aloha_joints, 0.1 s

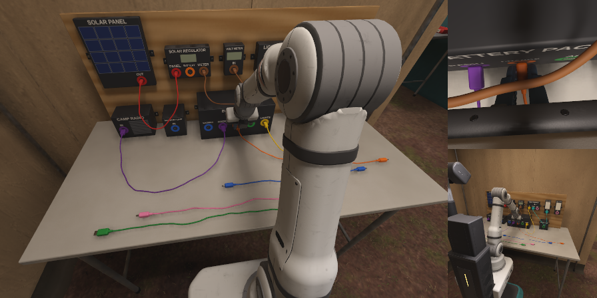R joints 1 14 113 1 23 -2, 619 -7 73, 49 0 -87, 0 -100 0, 13. Torso joints 274. Base. Head -8 44. Camera 5 138 550, 71 -10 -70, -14 -99 0
[0.015, 0.245, 1.980, 0.020, 0.406, -0.036, 0.12, 0.274, 0.000, 0.000, 0.000, -0.141, 0.769]

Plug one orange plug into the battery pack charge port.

[0.015, 0.241, 1.991, 0.021, 0.393, -0.039, 0.00, 0.274, 0.000, 0.000, 0.000, -0.142, 0.769]
